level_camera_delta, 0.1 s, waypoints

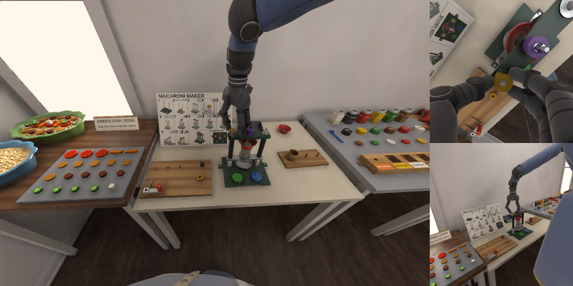R 71 347 470, 0 100 0, 64 1 -77, 20, tips 0 -22 175, 15 20 177, -15 20 178. Head 8 42. Camera 587, 0 67 74, 100 0 0

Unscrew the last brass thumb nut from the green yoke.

R499498500500474500486t500501500i500499500m500499500 E495500
